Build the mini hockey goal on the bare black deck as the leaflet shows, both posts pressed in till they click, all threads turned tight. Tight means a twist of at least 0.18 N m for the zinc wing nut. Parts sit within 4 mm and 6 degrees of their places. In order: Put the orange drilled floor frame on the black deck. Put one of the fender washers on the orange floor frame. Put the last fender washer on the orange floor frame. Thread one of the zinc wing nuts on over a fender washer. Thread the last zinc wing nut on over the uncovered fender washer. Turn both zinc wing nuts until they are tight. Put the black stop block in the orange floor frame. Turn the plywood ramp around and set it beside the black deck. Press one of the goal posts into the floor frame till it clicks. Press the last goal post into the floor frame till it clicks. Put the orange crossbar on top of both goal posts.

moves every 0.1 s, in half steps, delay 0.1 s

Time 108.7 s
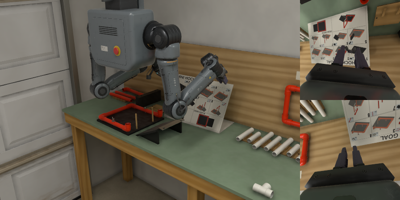C521 R600642681550570551429500570020e524647603 L526658730552582522462500592033e422647683

R500492500e498492505 L500492500e504492491
R500476500e498478505 L500478500e504478491
R500460500e493464515 L500462500e502464496
R500452500e484458535 L500452500500500500500e503458497
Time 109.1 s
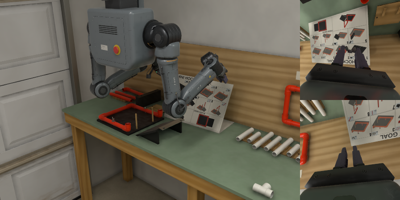C521 R600640681550570551429500570020e523645604 L526656730552582521462500592033e423644682

R500450500e479456545 L500450500e504458495
R500454500e488458527 L500454500e503460497
R500466500e512462473 L500466500e497460503
R501482498e529470436 L500482500e490468507
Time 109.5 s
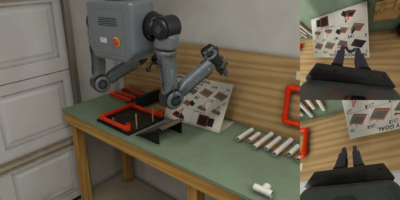C521 R600629681550570551429500570020e520635611 L526645730552582521462500592033e423635681

R501496498e520486456
Re502500490
hold
hold
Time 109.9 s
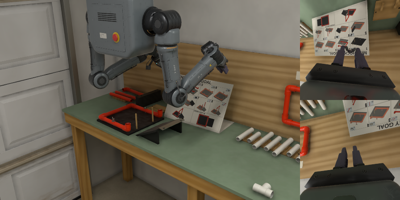C521 R600627681550570551429500570020e524631603 L526643730552582521462500592033e422631682

hold
B500500503
B500499509
B500497517
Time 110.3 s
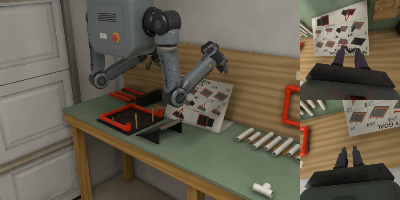C521 R600627682550570551429500570020e524631603 L525643730552582522462500592033e422631681

B500496525
B500495533
B501493541
B501492548
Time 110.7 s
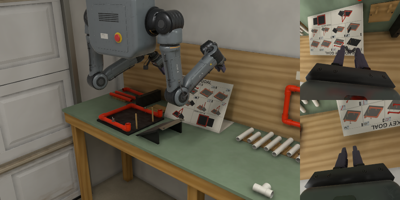C521 R597627690546570555424500565020e527631606 L520643734551582525455500589033e420631677

B501491554
L500500500 B501491559
R500500500 B501490565
B501489570
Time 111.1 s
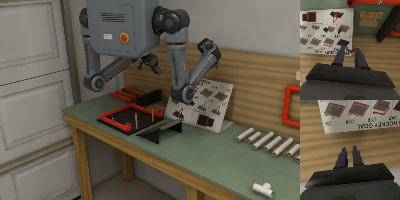C521 R590627709537570561414500551020e535631615 L507643739546582533441500581033e418631667

B502489573
B502488576
B502488579
B502487580
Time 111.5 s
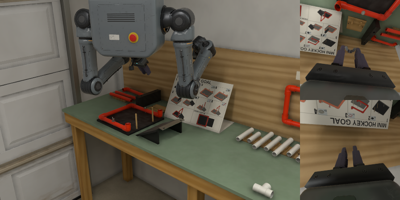C521 R578627729524570567406500534020e542631629 L490643743539582541426500568033e417631653

B502487580
B501487581
B501488580
B502488578
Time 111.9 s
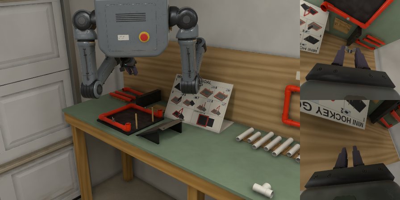C521 R553627754505570571400500506020e547631645 L465643742526582551411500545033e419631637

B502488576
B502489572
B501490568
B501490563
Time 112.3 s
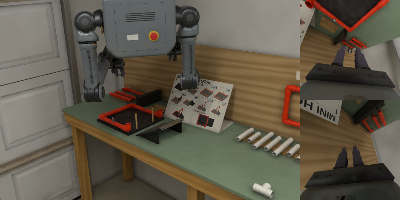C521 R528627768488570570402500483020e547631661 L445643736513582555403500523033e425631624

B501491557
B501492551
B501493545
B501494538
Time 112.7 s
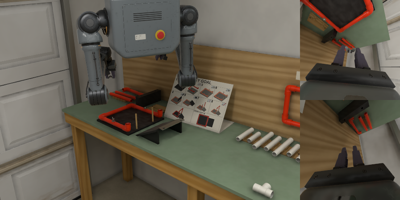C521 R507627775475570567406500465020e545631673 L431643729503582557400500505033e432631615

B500495530
B500496522
B500498514
B500499507
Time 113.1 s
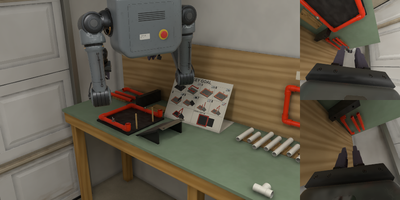C521 R495627777469570564410500456020e543631680 L424643724497582557400500495033e436631610

hold
hold
hold
hold
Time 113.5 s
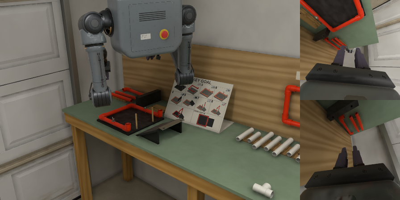C521 R494627778468570564411500455020e543631680 L424643723497582557400500494033e436631610

L504502502501504503500
L506504505503510503500
L509506509506518507500
L516508514508528510500
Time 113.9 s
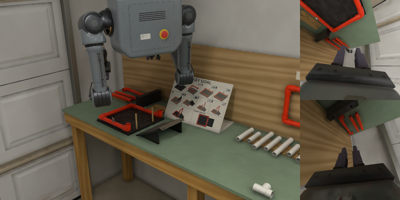C521 R494627777468570564411500455020e543631680 L424644724498581558400498499033e437631609

L518512517510536516500
L525514522511544520500
L525514522512548527500
L524512524514550531500
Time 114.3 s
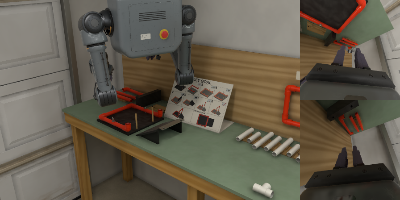C521 R494627777468570564411500455020e543631680 L429646728505577564405484528033e442631611

L521514521515550535500
L521512521515548535500
L517512521514546537500
L517510521513546539500e426490508
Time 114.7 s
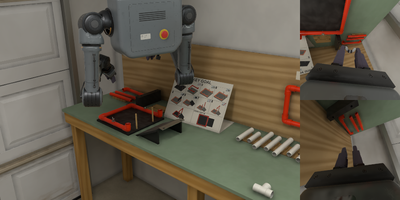C521 R494627777468570564411500455020e543631680 L434649733510572569430456556033e425631610

L513510519515546540500e431488510
L513510519515544540500
L511510518515542540500
L511510520517544541500
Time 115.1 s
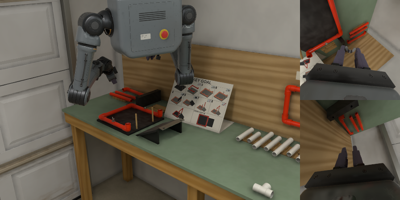C521 R494627777468570564411500455020e543632680 L436651737512569572464436568033e409629612

L509512519516544542500
L506512520516542542500
L506512520517542541500
L506514520517542541500
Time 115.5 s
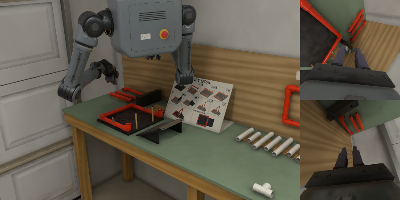C521 R494627778468570564411500455020e543631680 L439654742516564575515423562033e397624617

L505516522518542541500
L503518523521542540500
L501520522522544539500
L501522522523544537500
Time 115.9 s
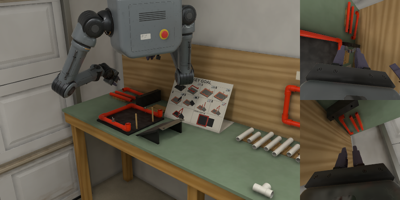C521 R494627778468570564411500455020e543631680 L439658747522558578556427539033e389620623

L498524523525542536500
L497526521529542533500
L495526520532542530500
L492526518535542529500
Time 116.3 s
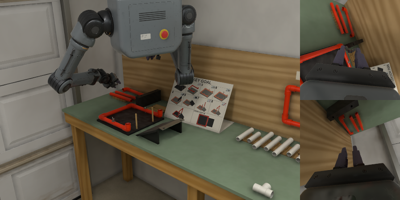C521 R494627777468570564411500455020e543631680 L439664752533549580581442502033e384616628

L487528514541540525500
L481526509545538521500
L473524501548534515500
L467522496550532510500
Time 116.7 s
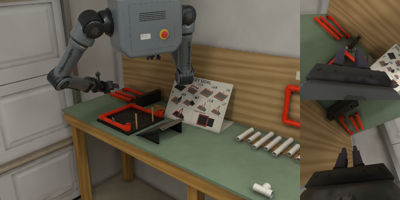C521 R494627777468570564411500455020e543631680 L435669755550531581585464461033e381614632

L459520488551532504500
L456518482549530498500
L462518483539528496500
L473520488528524497500
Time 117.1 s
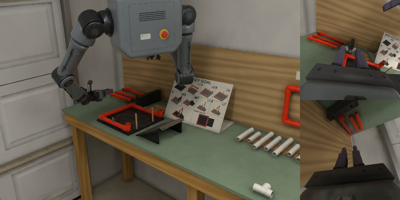C521 R494627777468570564411500455020e543631680 L426674752567503574573486433033e385614641

L498514505517518497500
L528506526509510500500
L541500536504506500500
L533500528
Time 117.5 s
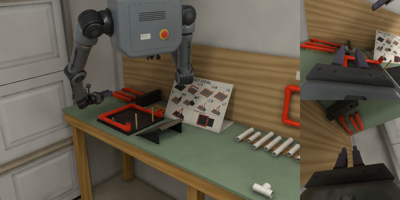C521 R494627778468570564411500455020e543631680 L427676754576494565565495424033e396613657

L518500517
L506500505
hold
hold
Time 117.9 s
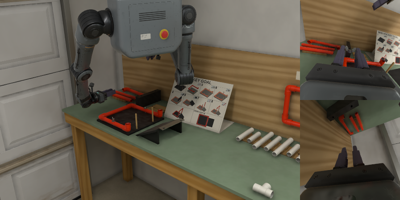C521 R494627778468570564411500455020e543631680 L431676758576494564564495424033e403613663

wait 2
R500494500e500494500 L500496500e500494500
R500480500e500480500 L500482500e500480500
R500466500e498466499 L499466502e496466498
R500458500e489460499 L499458502e494460495
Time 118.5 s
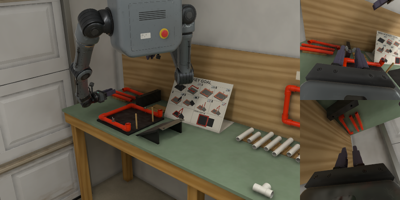C521 R494625777468570564411500455020e542630680 L431674758576494565564494424033e403611662

R500462500e506460501 L500462500e504460502
R502476501e515470500 L501476498e508470506
Re509488500 Le504488502
hold
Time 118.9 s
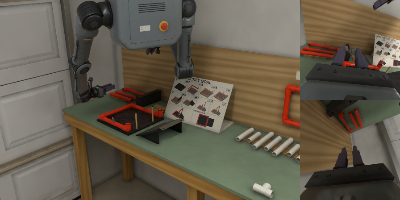C521 R494617778468570564411500455020e543622680 L431667758576494565564495424033e403603663

R498500499
hold
hold
R498504499497504501500 L503502497499496497500
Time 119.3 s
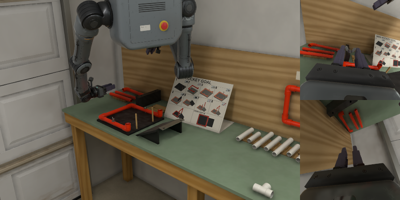C521 R494617778468570564411500455020e542622680 L431667758576494565564494424033e403603663

R494510499494508504500 L509504495500492496500
R489518499490514508500 L515508491499484493500
R484524501484522510500 L520510489499476488500
R478536501479532512500 L526514481499468482500
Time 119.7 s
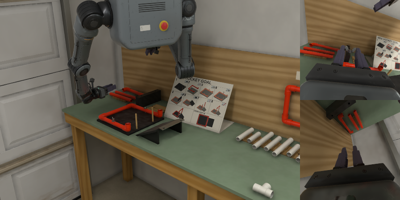C521 R492619778469572563408495461020e545622681 L433667757571492569569492428033e402606657

R470544504476538518500 L532516477501462478500
R465548508474544519500 L535518476500460476500
R456550510472548518500 L532518477500460476500
R448548512472552518500 L528514486502466481500
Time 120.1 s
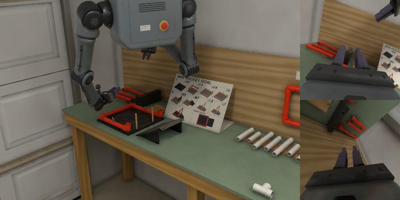C521 R486629778477579556403479491020e550620688 L440671752548483586583480449033e410615643

R449546510473552516500 L528508497502474486500
R447544506474552514500 L521498525502484490500
R445542499472552514500 L519490546
R444540497473552512500 L516486547
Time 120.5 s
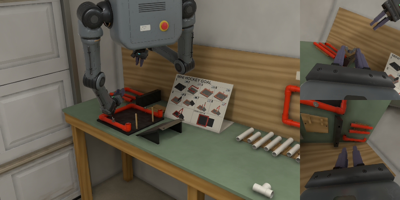C521 R475640780488588545411470535020e544618698 L446673752528477593589470466033e425618642

R445538490473552510500 L510492531
R448536485474554508500 L505498513
R451534482476554504500
R455534479475554502500
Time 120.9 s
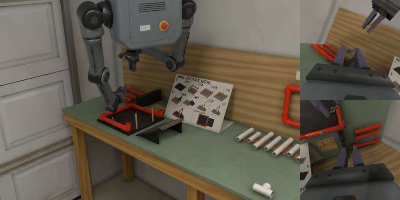C521 R463648778497596529436476573020e530615703 L448671760527477593589470466033e429616650

R456532476476556500500
R461528471479556497500 L499500502
R468526470481556493500
R475526469483556490500
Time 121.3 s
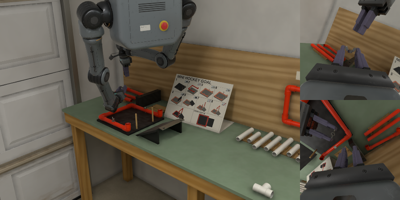C521 R453655773506599511473491596020e517611707 L448671760527477593589470466033e428616650

R477524468482556487500
R481522469482552485500
R485518471483546484500
R487514474484536486500
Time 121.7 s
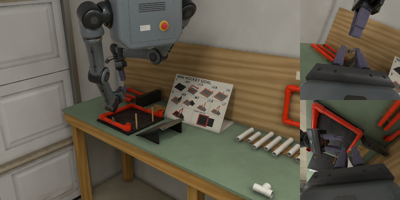C521 R448661766516598492515506599020e506605710 L448671760527477593589470466033e429616650

R488508479485526489500
R491504485489518491500
R493502490494510495500
hold
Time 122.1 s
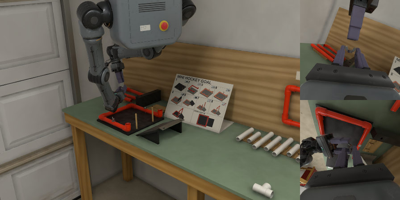C521 R446663761522595477538513592020e498598712 L448671760527477593589470466033e429616650

R498500499
R499500502500500500500
hold
R500500500
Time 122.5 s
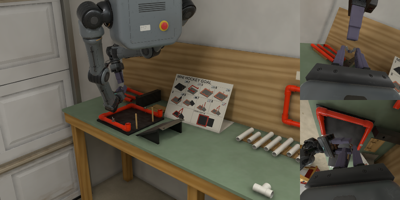C521 R445663761522594476539514591020e497597713 L448671760528477593589470466033e428616650

hold
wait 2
R503508499
R506516496
R507522494
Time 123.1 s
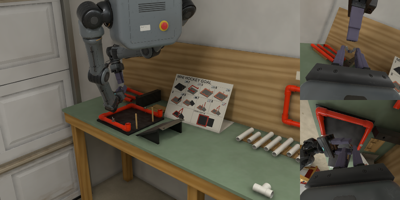C521 R446665760522594476539514591020e497598712 L448671760528477593589470466033e428616650

R507522494501500498500
R506520496
R506518496
hold
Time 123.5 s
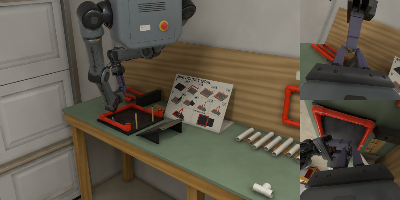C521 R447669759523594476539514591020e497598712 L448671760528477593589470466033e428616650

hold
R500500500502500501480 L500500500
hold
hold
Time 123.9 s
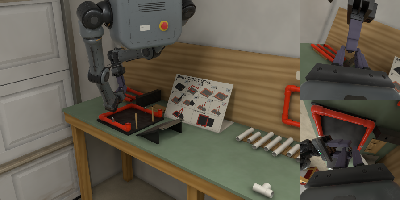C521 R447670759523595477539513591020e498599711 L448671760528477593589470466033e428616650

hold
hold
hold
hold
